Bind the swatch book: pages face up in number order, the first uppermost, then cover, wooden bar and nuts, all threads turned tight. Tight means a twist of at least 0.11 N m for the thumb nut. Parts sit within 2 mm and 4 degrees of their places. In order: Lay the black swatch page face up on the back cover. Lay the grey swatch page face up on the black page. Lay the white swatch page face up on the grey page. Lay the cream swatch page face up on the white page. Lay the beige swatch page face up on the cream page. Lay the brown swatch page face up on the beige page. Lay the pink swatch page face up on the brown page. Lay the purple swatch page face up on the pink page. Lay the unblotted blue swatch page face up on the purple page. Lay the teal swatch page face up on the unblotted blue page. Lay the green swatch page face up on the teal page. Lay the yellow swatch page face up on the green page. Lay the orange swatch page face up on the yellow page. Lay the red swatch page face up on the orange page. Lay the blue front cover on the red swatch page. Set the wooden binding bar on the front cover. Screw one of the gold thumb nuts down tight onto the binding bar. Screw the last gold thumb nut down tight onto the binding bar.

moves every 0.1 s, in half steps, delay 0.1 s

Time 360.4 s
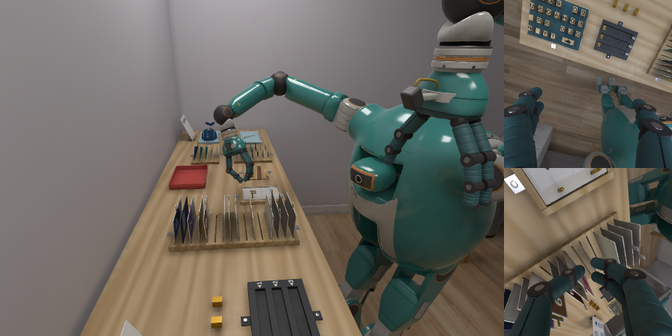C523 R490605467525591468591467477008t500487645i512512647m488512646e526532537 L566543343500600500466500594126t500575645i512426647m488426647e639495331

R474500407523468529500e450474400
R477502410523468527500e457476396
R480506415525468529500
R485510422523470529500
R490514427517478520500
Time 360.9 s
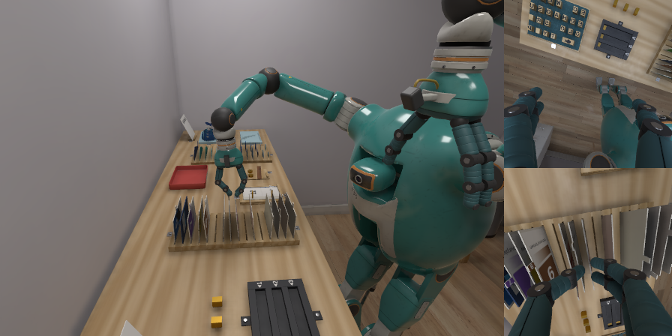C523 R483606443505600496600495502008t500487645i512512647m488512646e515526509 L566543343500600500466500594126t500575645i512426647m488426647e639495331

R494518436508488510500
R497514463503494505500
R498504487
hold
hold
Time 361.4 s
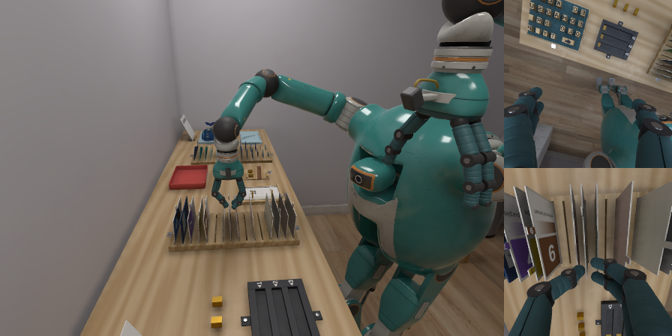C523 R482608434500600500600500508008t500487645i512512647m488512646e513527499 L566543343500600500466500594126t500575645i512426647m488426647e639495331

R502516500
R502530502500502500500
R500528510
R499518516
R498514520
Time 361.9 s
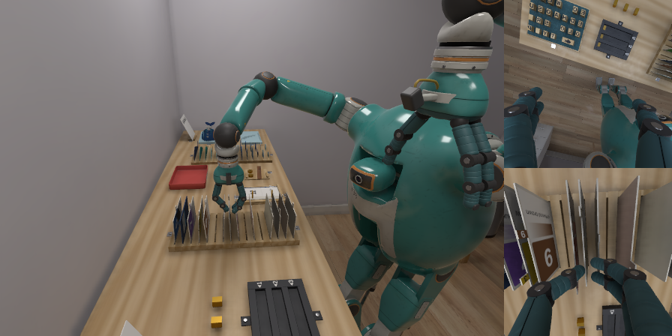C523 R482613436500600500600500507008t500487645i512512647m488512646e512530500 L566543343500600501466500594126t500575645i512426647m488426647e639495331

R498514520
R495514513
R495514507
hold
R500504500
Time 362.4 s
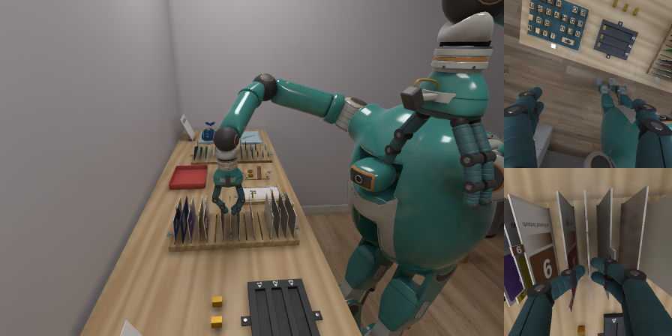C523 R481617439500600500600500507008t500487645i512512647m488512646e512531502 L566543343500600501466500594126t500575645i512426647m488426647e639495331

Rt500504500i500496500m500497500
Rt500505500i500495500m500496500
Rt500505500i500495500
Rt500505500i500495500m500496500
R500498500t500500499i500499500m500496500
